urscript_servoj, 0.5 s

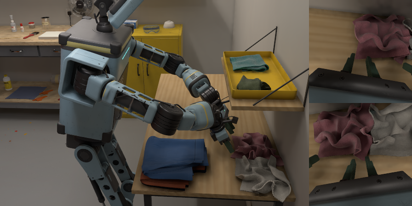R joints 82 21 -99 78 47 -56 66, 582 -91 850, 48 7 -87, 14 -99 0, 29. L joints 74 19 -87 74 37 -54 57, 606 71 850, 56 -13 -82, -21 -98 1, 34. Torso joints 504. Base. Camera 404 -1375 1717, -11 89 -45, 99 11 -4
servoj([1.4235, 0.3667, -1.7255, 1.3652, 0.8193, -0.9839, 1.1466]) # right
rq_move(188) # right
servoj([1.2854, 0.3303, -1.5252, 1.2898, 0.6535, -0.9505, 1.0002]) # left
rq_move(177) # left
set_torso([0.504])
set_base([0.000, 0.000, 0.0000])

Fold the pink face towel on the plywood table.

servoj([1.3675, 0.2700, -1.7076, 1.1350, 0.8207, -0.9273, 1.1317]) # right
servoj([1.2520, 0.2389, -1.5229, 1.0810, 0.6653, -0.8428, 0.9293]) # left
set_base([0.000, 0.000, -0.0001])
